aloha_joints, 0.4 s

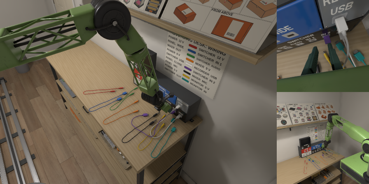R joints 10 75 87 -25 -20 13, 1060 -138 875, 60 4 -80, 6 -100 0, 30. Torso joints 971. Base. Camera 483 -692 1676, 41 65 -65, 85 -53 1
[0.170, 1.303, 1.516, -0.430, -0.341, 0.221, 0.29, 0.971, 0.000, 0.000, 0.000]

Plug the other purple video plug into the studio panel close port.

[0.096, 1.270, 1.659, 0.086, -0.421, -0.026, 0.29, 0.971, 0.000, 0.000, 0.000]
